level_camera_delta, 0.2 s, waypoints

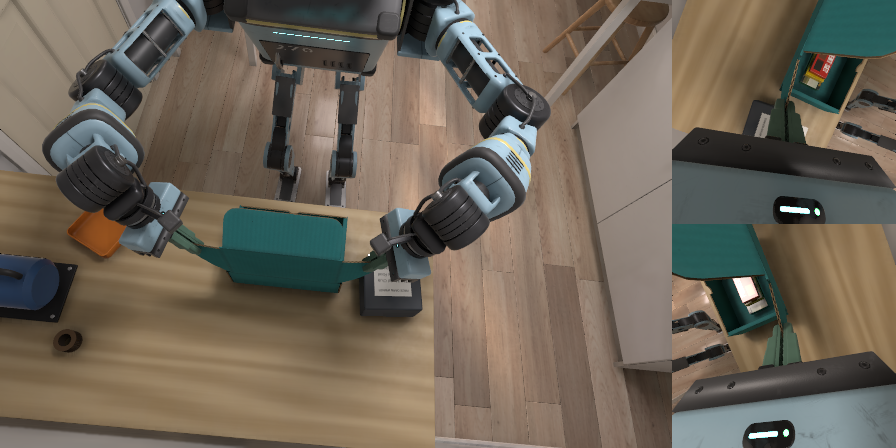R -200 700 253, 44 89 -13, -27 0 -96, 2. L 115 701 226, -45 89 -6, -13 0 99, 2. Base. Camera 888, 7 92 40, 100 -8 0

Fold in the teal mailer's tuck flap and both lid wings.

R505500511500524500499 L497501512501476499499 B500500500
